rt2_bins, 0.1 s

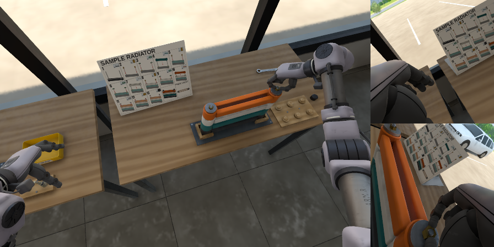R 555 -532 244, 0 0 -100, 71 71 0, 6, tips 16 30 108, 22 58 109, 5 45 65, -12 42 57, -28 40 52. L 450 311 336, 0 -20 -98, -100 0 0, 96, tips 15 12 123, 26 -105 124, 5 -106 125, -16 -106 122, -40 -102 103. Base. Head -17 64. Camera 219 -18 874, 42 -13 -90, -30 -96 0

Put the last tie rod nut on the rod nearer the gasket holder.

0 127 127 128 128 128 114 255 128 131 128 128 126 127 128 128 128 128 128 128 128 128 128 128 128 128 128 128 128 0 128 128 128 128 128 128 128 128 128 128 128 128 128 128 128 128 128 128 128 128
